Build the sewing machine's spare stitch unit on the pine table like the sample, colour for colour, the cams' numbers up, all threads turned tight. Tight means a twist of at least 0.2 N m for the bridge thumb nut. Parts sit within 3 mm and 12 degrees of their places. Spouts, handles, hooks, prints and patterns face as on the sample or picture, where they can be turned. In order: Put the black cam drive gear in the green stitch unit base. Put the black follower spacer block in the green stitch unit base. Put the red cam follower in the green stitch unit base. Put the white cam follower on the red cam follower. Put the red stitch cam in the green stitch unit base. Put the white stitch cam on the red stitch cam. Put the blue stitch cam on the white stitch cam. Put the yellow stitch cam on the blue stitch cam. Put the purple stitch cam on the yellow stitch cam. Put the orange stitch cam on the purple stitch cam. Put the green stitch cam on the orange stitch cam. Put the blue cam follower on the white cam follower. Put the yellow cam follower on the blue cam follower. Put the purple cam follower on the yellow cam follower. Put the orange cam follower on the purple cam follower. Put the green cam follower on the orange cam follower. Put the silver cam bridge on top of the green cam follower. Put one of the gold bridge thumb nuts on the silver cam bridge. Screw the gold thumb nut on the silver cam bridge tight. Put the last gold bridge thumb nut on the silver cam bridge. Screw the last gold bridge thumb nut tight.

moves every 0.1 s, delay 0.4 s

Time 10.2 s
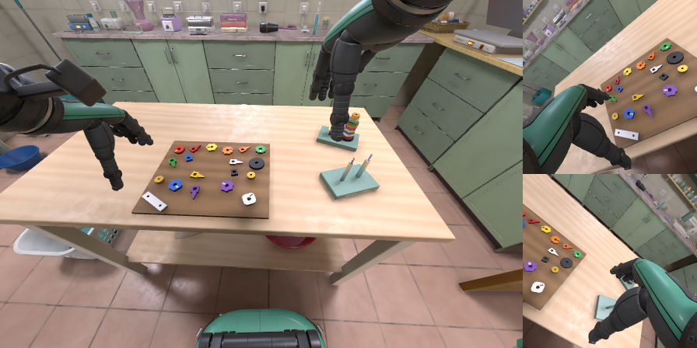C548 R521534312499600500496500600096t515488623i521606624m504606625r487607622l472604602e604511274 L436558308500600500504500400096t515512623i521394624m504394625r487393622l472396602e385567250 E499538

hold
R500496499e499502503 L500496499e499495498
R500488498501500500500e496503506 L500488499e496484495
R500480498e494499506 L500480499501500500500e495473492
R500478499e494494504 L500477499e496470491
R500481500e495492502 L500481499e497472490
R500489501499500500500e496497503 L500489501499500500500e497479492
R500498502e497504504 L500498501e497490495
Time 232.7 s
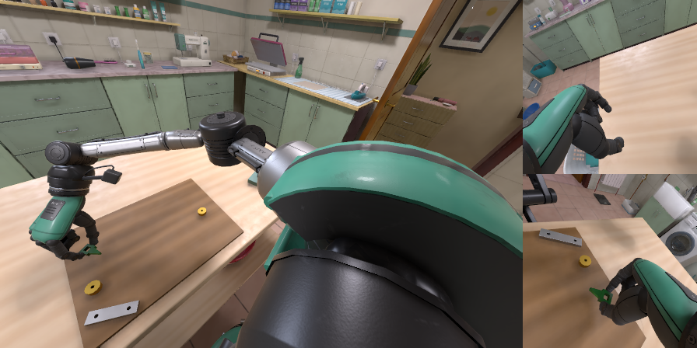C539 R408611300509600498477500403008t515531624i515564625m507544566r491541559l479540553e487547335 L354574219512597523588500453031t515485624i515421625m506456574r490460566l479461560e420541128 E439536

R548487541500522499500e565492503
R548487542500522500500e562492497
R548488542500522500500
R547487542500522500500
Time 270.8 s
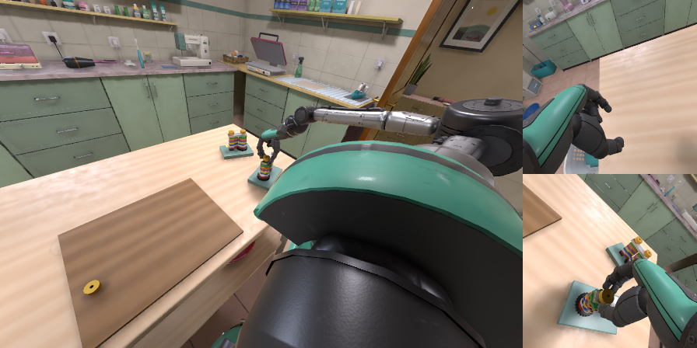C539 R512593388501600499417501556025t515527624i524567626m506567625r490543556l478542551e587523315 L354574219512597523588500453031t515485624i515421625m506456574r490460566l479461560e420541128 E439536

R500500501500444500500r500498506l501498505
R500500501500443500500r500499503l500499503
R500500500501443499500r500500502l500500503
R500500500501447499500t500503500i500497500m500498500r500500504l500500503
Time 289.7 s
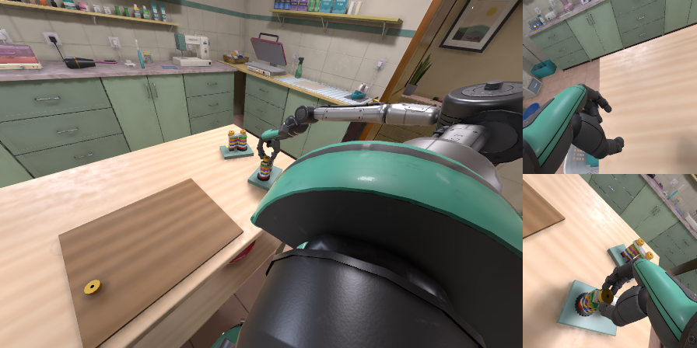C539 R512593388501600499422501563019t515530624i524565626m506564625r490542557l478542551e585518316 L354574219512597523588500453031t515485624i515421625m506456574r490460566l479461560e420541128 E439536

R501501500500485500500i500502500m500502500
R501501501500476500500t500498500i500502500m500502500
R500500500500469500500t500497500i500503500m500503500
R500500500500463500500i500503500
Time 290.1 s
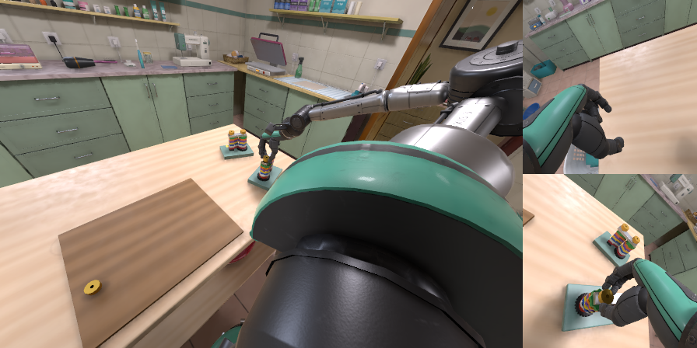C539 R512594388500600499439501579021t515529624i524565626m506565625r490542557l478542551e580507315 L354574219512597523588500453031t515485624i515421625m506456574r490460566l479461560e420541128 E439536

R499500500500457500500i500502500
R499499501500452501500t500499500m500501500r500500502l500499501
R499499501500447501500t500499500r500498503l501497503
R500500501501444500500m500501500r500499506l501498506
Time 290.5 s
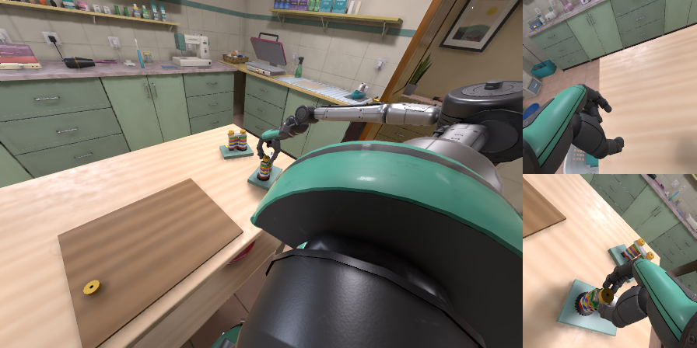C539 R512594388501600499414501551027t515526624i524569626m506568625r490541557l478542551e584517316 L354574219512597523588500453031t515485624i515421625m506456574r490460566l479461560e420541128 E439536

R500500501501443499500t500499500r500500504
R500500501500444499500r500500503l500500503
R500500500500444499500r500500502l500500502
R500501500500455499500t500504500i500493499m500495500r500500503l500499503
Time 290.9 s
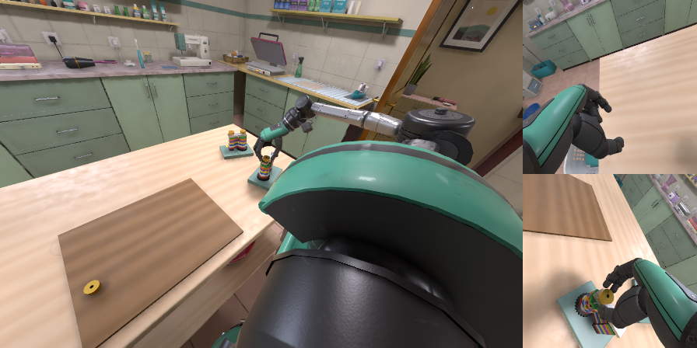C539 R512593388500600499402499481029t515525624i524570626m506569625r490540559l478540553e580531325 L354574219512597523588500453031t515485624i515421625m506456574r490460566l479461560e420541128 E439536

R501501500500476499500
Rt500504500
R502500500500500499500t500501500i499498500m500501500
R501500500500514499500t501506499i499496499m500498499r500500498l501501498
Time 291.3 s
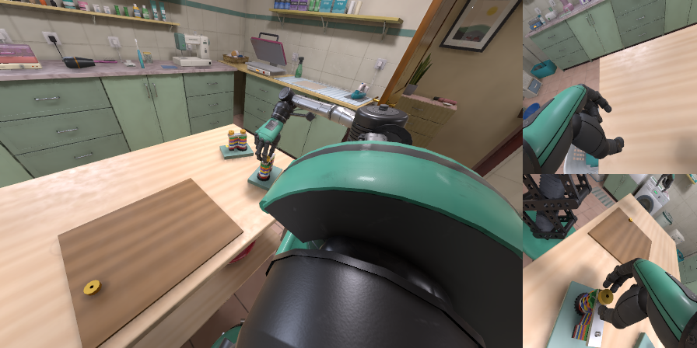C539 R512593388499600500447499415030t515525624i524570626m506569625r490540564l478539558e563536338 L354574219512597523588500453031t515485624i515421625m506456574r490460566l479461560e420541128 E439536

R501501500500535499500t502511497i499494498m500495498r500500497
R501501500500550499500t502513496i499493498m500494498l501500497
R502500500500555500500t502514496i498492498m500494498r500500497l501500497e543489468
R501500499500557501500t502515495i498491497m500493497r500500497
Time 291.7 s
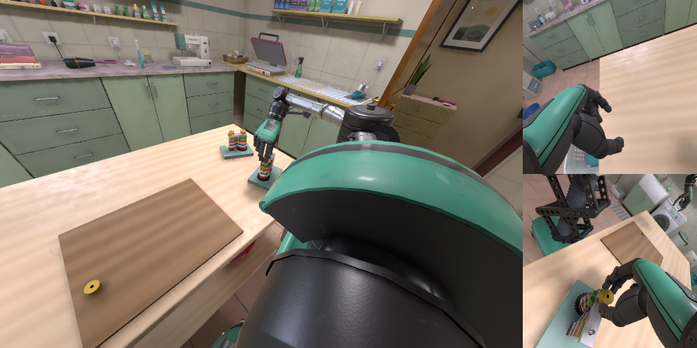C539 R512593388499600500456499410023t515528624i524565626m506566625r490540566l478539560e558537341 L354574219512597523588500453031t515485624i515421625m506456574r490460566l479461560e420541128 E439536

R501500499500558501500i498490497r500500497l500500498
R501500499500556500500r500500497l500500498
R500500500501552500500l500500498
R500500500501546500500r500501497l500501498
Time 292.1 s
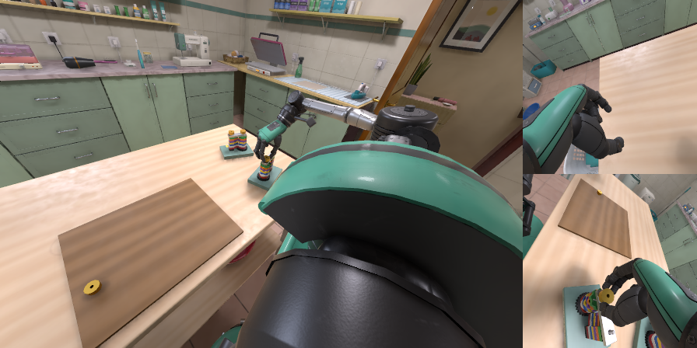C539 R512593388501600500408501461020t515531624i524565625m506565625r490540562l479539556e572533332 L354574219512597523588500453031t515485624i515421625m506456574r490460566l479461560e420541128 E439536

R501500500501540500500
R501500500501534500500e491462493
R501500500501529500500r499501499l500501498
R500500500500521501500t501508498i499495499m500497499l500500499
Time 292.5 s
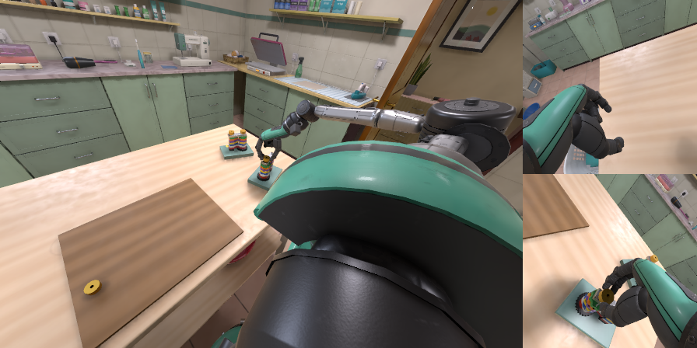C539 R512594388501600499408501539019t515530623i524565625m507564624r490540559l479539554e584524319 L354574219512597523588500453031t515485624i515421625m506456574r490460566l479461560e420541128 E439536

Rt499500500i500499500m500500501r500500501l500500501
R501500500500497500500t500499500i500501500m500501500r501499501
R501500500500485500500t500499500i500502500m500502500
R501500501500476500500t500498500i500502500m500502500
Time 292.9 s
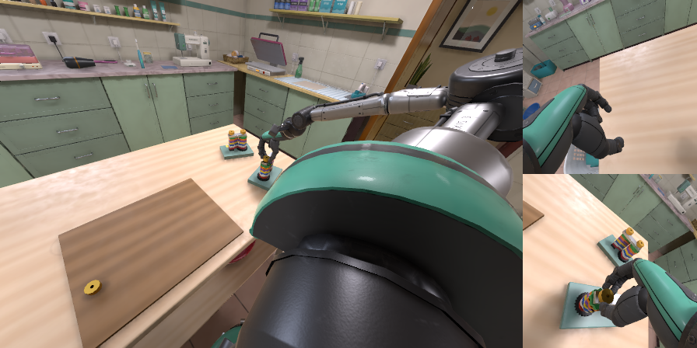C539 R512594388501600500435501576019t515530623i524565625m507564624r490541557l478541552e581509315 L354574219512597523588500453031t515485624i515421625m506456574r490460566l479461560e420541128 E439536

R500500501500470500500m500502500
R499500500499464500500i500501500
R499500500500457500500
R499500500500451500500t500499500r500500502l500499501
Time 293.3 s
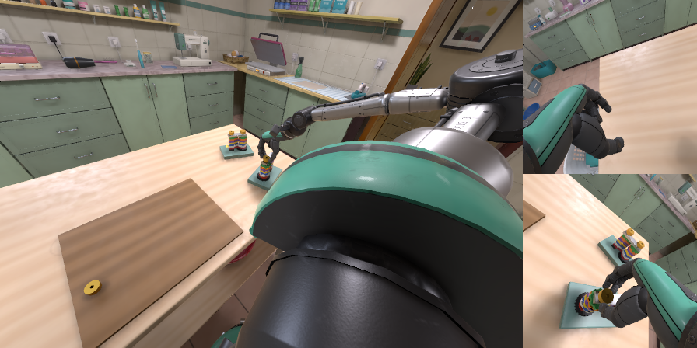C539 R512594388500600500428500570024t515528624i524567625m507566625r491540558l478541553e581509315 L354574219512597523588500453031t515485624i515421625m506456574r490460566l479461560e420541128 E439536

R500500501500447500500t500498500m500501500r500499503l500500502
R500499501500444500500i499501500r499501504l500500502
R500500501500443500500t500498501r499500504l500500502
R500500501500444500500m500501501r499500504
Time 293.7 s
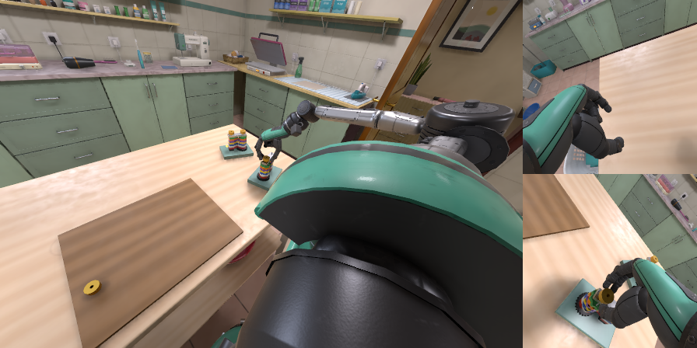C539 R512594388500600499402500520026t515527624i524569626m507568625r491540558l478541553e584525319 L354574219512597523588500453031t515485624i515421625m506456574r490460566l479461560e420541128 E439536

R500500500500444499500r500499503l500500502
R500500500500455499500t501505500i500495500m500496500r500500503l501499504
R500501500500476499500m500495500
Rt500502500i500499500m500499500
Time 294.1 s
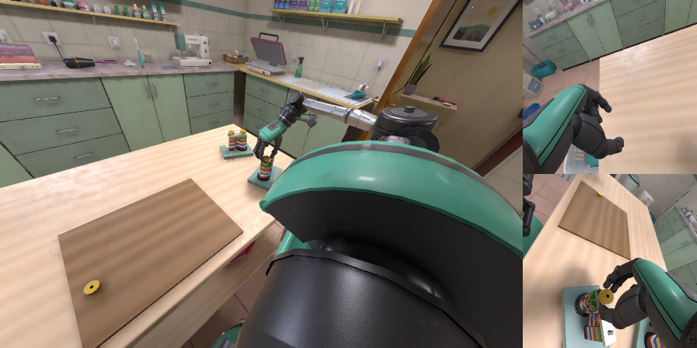C539 R512593388499600500418499442029t515525624i523569626m507569625r490540563l478540556e572534332 L354574219512597523588500453031t515485624i515421625m506456574r490460566l479461560e420541128 E439536

Rt500506498i500497499m500498499r500500499l501500500
R502500500500500499500t501514496i499494498m499495498r500500497l500500497
Rt502520494i499490497m499491496l501500497
Rt503518494r500500497
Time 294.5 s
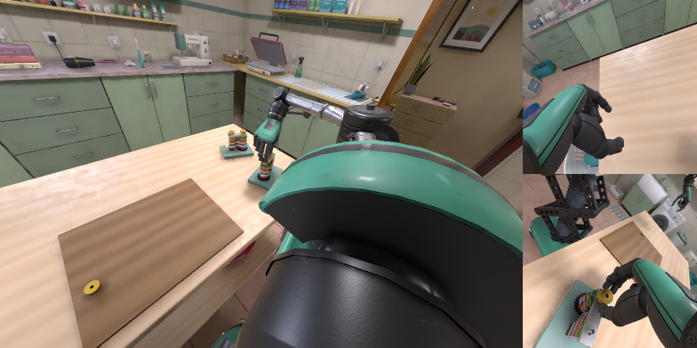C539 R512593388499600499458499409023t515528624i523566626m507566625r490540566l479539559e558537341 L354574219512597523588500453031t515485624i515421625m506456574r490460566l479461560e420541128 E439536

R500500500501512500500i499490498m500491497r500500497l501501498
R501500499501533500500i499490497l500500498
R501500499500549500500t503517495r500500497l500500498
R501500499500554500500r500500497l500500498e542490470
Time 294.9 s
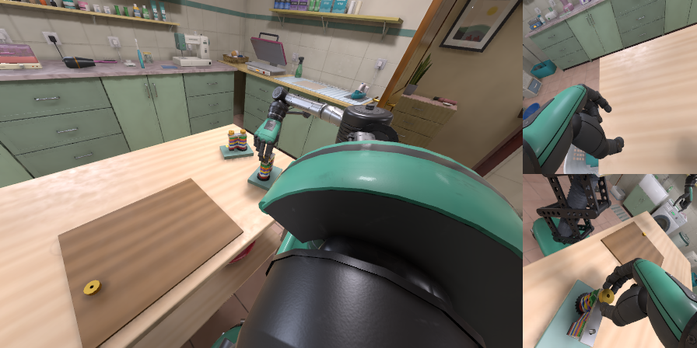C539 R512593388500600499458499409020t514531624i524566625m506565625r490540564l479539557e558537341 L354574219512597523588500453031t515485624i515421625m506456574r490460566l479461560e420541128 E439536

R501500499500555500500
R501500499500555501500t503517495r500501497l500501498
R501501499500554501500
R501501499500551500500t503516495i498492498m500493498l500501498
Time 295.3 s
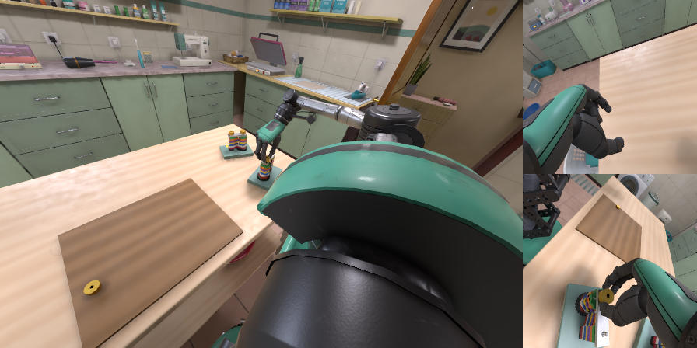C539 R512594388501600500419500442019t515531624i524565625m506565625r490540561l479539555e567534336 L354574219512597523588500453031t515485624i515421625m506456574r490460566l479461560e420541128 E439536

R500500500500546500500r500501499
R500501500501541500500t503515496l500501499
R500501500501535500500r500501499
R501500500501529500500
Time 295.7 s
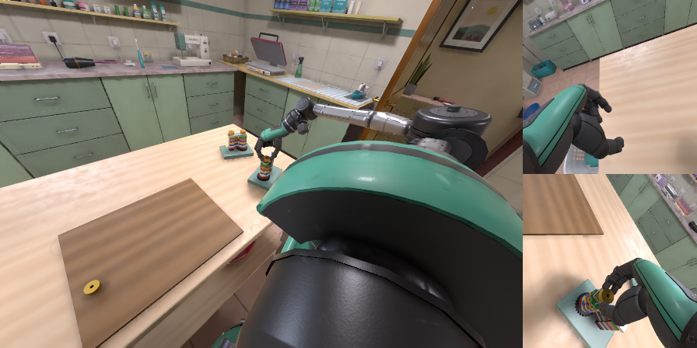C539 R512593388500600499401501517019t515531624i524565625m506565625r490540558l479540552e582528322 L354574219512597523588500453031t515485624i515421625m506456574r490460566l479461560e420541128 E439536

R500501500500521500500t500507498i499496499m500497499
Rt499500500i500499500m500500499
R500501500500497500500t500499500i500501500m500501500r500500501
R501501501500485500500t500499500i500502500m500502500
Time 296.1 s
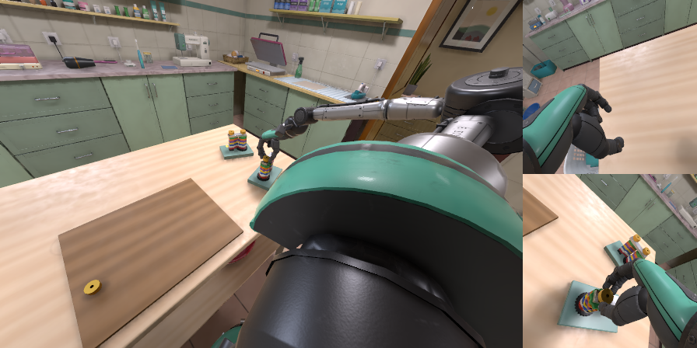C539 R512594388500600499426501567020t516530624i524566625m506564625r490541556l478542551e583514316 L354574219512597523588500453031t515485624i515421625m506456574r490460566l479461560e420541128 E439536

R501500501500475500500t500498500i500502500m500502500
R500500500499469500500t500498500i500503500m500503500
R499500500499463500500t500498500
R499499500500457501500t500498500l500499501
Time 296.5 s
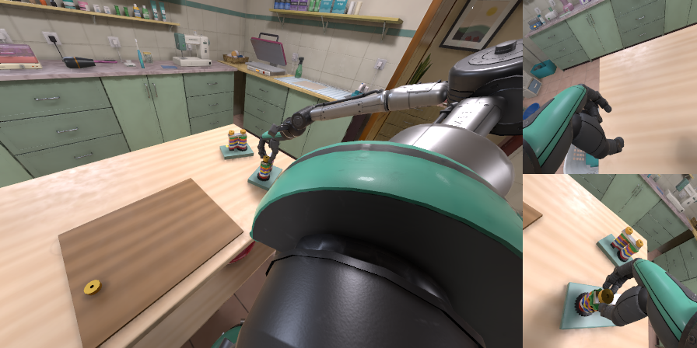C539 R512594388501600500431501573023t516529624i524567625m506565625r490541557l478542551e580506315 L354574219512597523588500453031t515485624i515421625m506456574r490460566l479461560e420541128 E439536

R499499500500452501500t500498500i500499500m500501500r500499502l501498503
R500500501500448500500t500498500i500499500r500499506l501497503
R500500501500446500500l500499505
R500500501500445500500r500499504l500500503
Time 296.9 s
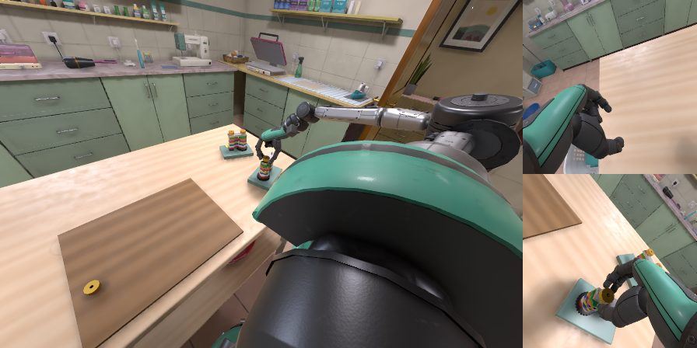C539 R512594388501600499405501532028t515527624i524570625m506568625r490542557l478542551e584522317 L354574219512597523588500453031t515485624i515421625m506456574r490460566l479461560e420541128 E439536

R500500501500445499500r500500502l500500503
R500500500501446499500r500500502
R500500500500457499500t500505500i500495500m500496500r499500503l500500503
R501501500500477499500
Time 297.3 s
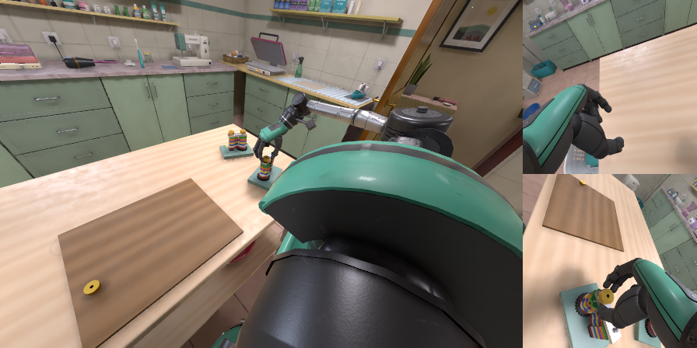C539 R512593388499600499409499458030t515525624i524569625m506569625r491540563l478539556e576532329 L354574219512597523588500453031t515485624i515421625m506456574r490460566l479461560e420541128 E439536

R501501500i500495500m500496500r500500501
R502500500500501499500t500502499i499498499m499500500
R501501500500513499500t501510497i499495498m500497498r500500498l501500498
R501501500500533499500t502517495i499491497m500493497r500500497
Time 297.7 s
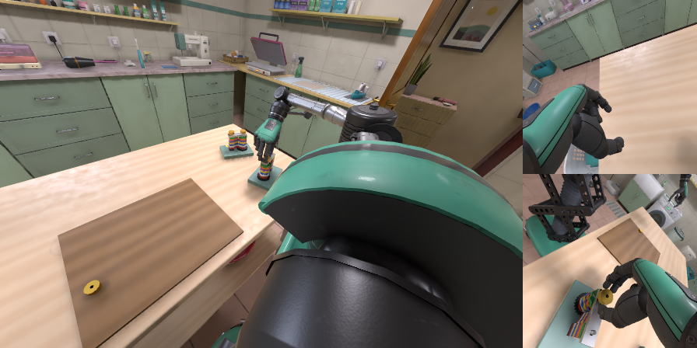C539 R512593388499600499457499410025t515527624i524567626m506567625r490540566l478539559e560537340 L354574219512597523588500453031t515485624i515421625m506456574r490460566l479461560e420541128 E439536

R501500500500548500500t502517494r500500497l501501497
R501500499500553500500t503517495i498490498m500492498r500500497e542490470
R501500499500555500500i498490497r500500497l501500498
R500500499501556501500r500500497l500500498
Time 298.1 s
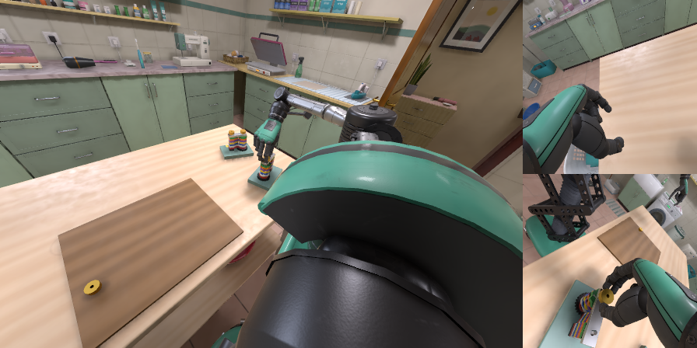C539 R512594388500600500447500415021t515530624i524565625m506565624r490540565l479539559e559537340 L354574219512597523588500453031t515485624i515421625m506456574r490460566l479461560e420541128 E439536

R500500499501554500500m499492497r500500497l500500498
R501500500500551500500
R501500500500547501500t504516495m499493497r500501497l500501498
R501500500501541500500
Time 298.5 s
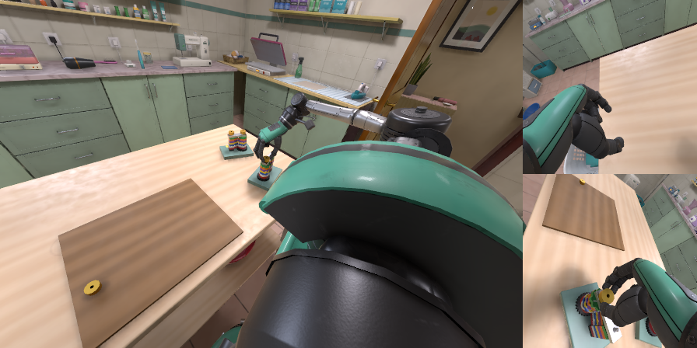C539 R512594388501600499403501477019t514531623i524565625m507565625r490540562l479540556e575533329 L354574219512597523588500453031t515485624i515421625m506456574r490460566l479461560e420541128 E439536

R500500500501534500500
R500500500501529500500t503517495r500501498l500501498
R500500500500521500500t501509498i499495499m500497499r500500499l500500499e481464500
R500500500500511500500t499500500i500499500m500501500r500500501l500500501
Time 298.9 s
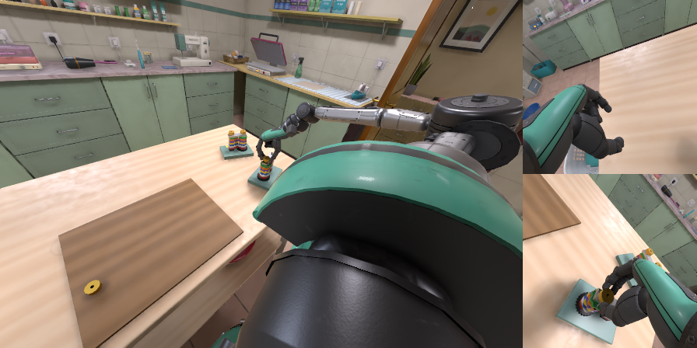C539 R512594388500600499412501548019t515531624i524565625m506564624r490540558l479541553e585522317 L354574219512597523588500453031t515485624i515421625m506456574r490460566l479461560e420541128 E439536

R500500501500498500500t500499500i500501500
R501500501500485500500t500499500i500502500m500502500r500500501
R501501501500475501500t501499500i500502500m500502500
R500500500500468501500t500498500i500502500m500503500
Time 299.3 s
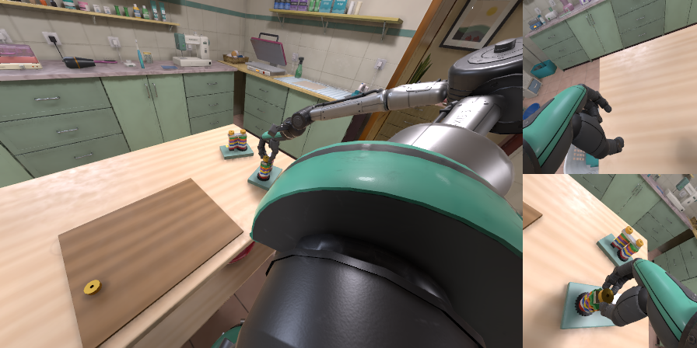C539 R512594388501600499435501576020t515530624i524565625m506564624r490541557l478541552e579506316 L354574219512597523588500453031t515485624i515421625m506456574r490460566l479461560e420540128 E439536

R499500500500462500500i500502500m500501500
R499500500500457500500
R499500500500452500500t500498500m500501501r500500502l501499502
R500499501500448500500t500498500i499500500r500500504l501498503
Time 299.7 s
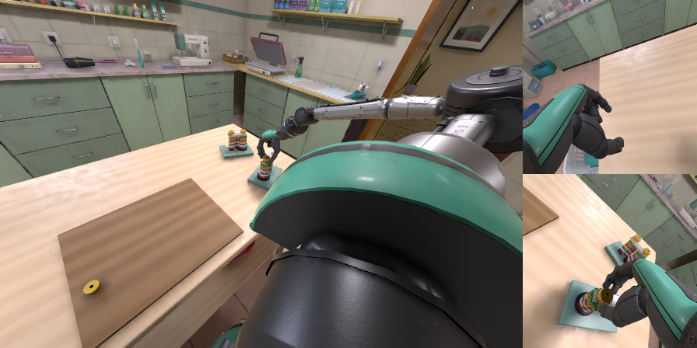C539 R512594388500600500418500558024t515528624i524568625m506567624r490541558l478541553e583513315 L354574219512597523588500453031t515485624i515421625m506456574r490460566l479461560e420541128 E439536

R500499501500446500500m501502501r500499503l500499502
R500500501500446499500l500500502
R500501500500446499500r499500502l500500502
R500500500500445499500t500499500r500500502
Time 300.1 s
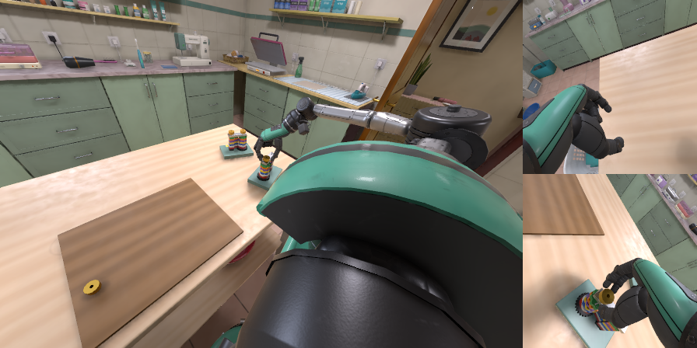C539 R512593388500600500400500496028t515526624i524569625m506568625r491541559l479540554e582528322 L354574219512597523588500453031t515485624i515421625m506456574r490460566l479461560e420541128 E439536

R500500500500457499500t500504500i500495500m500495500r500500504l500499503
R500501500500477499500r500500503
Ri500495500m500495500
Rt501500500i500499500m500499500
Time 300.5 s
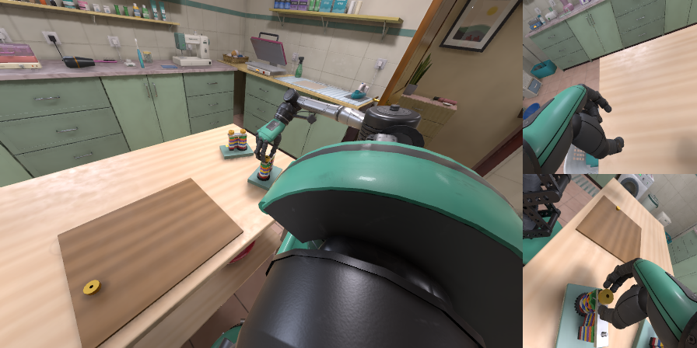C539 R512593388499600500433499426030t515525624i524569625m506569625r490540563l479540557e567535336 L355574218512597523588500453031t515485624i515421625m506456574r490460566l479461560e420541128 E439536

R502500500500500499500t501505499i500497499m500497499r500500499l501500499
Rt501511497i499495498m500495497r500500497l501500497
Rt501512497i499494498m500494497
R501500500500513499500t501513496i499493498m499493497r500500497l501500497
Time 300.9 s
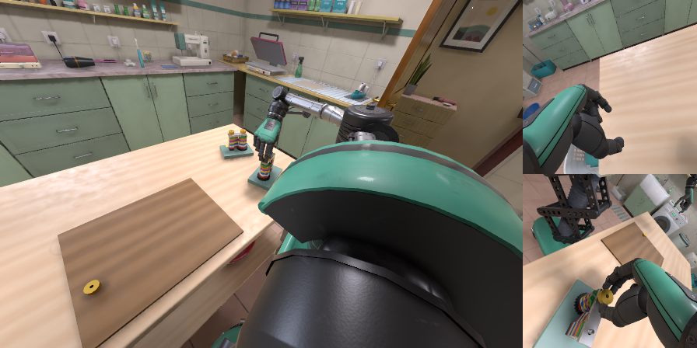C539 R512593388499600499459499409023t515528624i524566626m506565626r490540566l478539559e558537341 L355574219512597523588500453031t515485624i515421625m506456574r490460566l479461560e420541128 E439536

R501500500500535500500r500500497l501501497
R501500500501552500500t502515496i499491498m500491497
R501500500501558500500t502516495i498490497r500500497l500500498
R501500500500558501500r500501497l500500498e542486464
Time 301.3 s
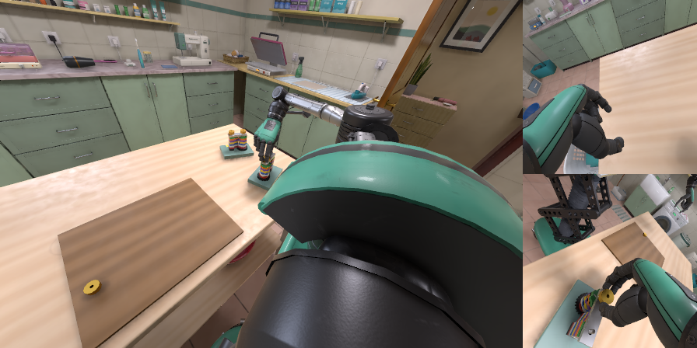C539 R512593388500600499457499410020t515530624i524565625m506564625r490540563l479539557e558537341 L355574219512597523588500453031t515485624i515421625m506456574r490460566l479461560e420541128 E439536

R501501500500558501500l500500498
R501501500500557501500
R501500500501553500500m499491497r499501498l500501499
R501501500501547500500
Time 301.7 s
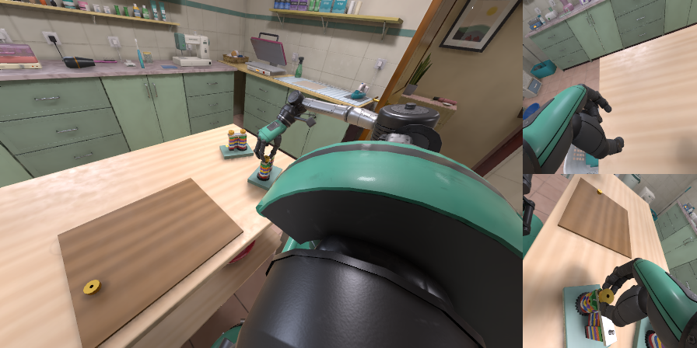C539 R512593388501600500408501462019t515531623i524564625m507564625r490540560l479539554e572532332 L354574219512597523588500453031t515485624i515421625m506456574r490460566l479461560e420541128 E439536

R501501500501541500500
R501500500500535501500t502515496r500502499l500501499
R501500501500529501500e479458499
R500501500500520500500t500508498i499495499m500496499r500501500
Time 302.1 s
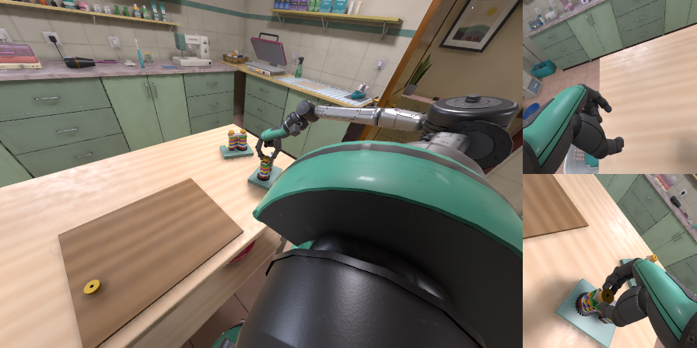C539 R512594388501600499408501539019t515531623i524564625m506564625r490541557l479540552e584523319 L354574219512597523588500453031t515485624i515421625m506456574r490460566l479461560e420541128 E439536

R500501500501510500500t499500500i500501500m500501500r500499500l500499501
R501501500500498500500
R502501501500486500500t500499500i500502500m500502500r500499500
R501501501500476500500t500498500i500502500m500502500
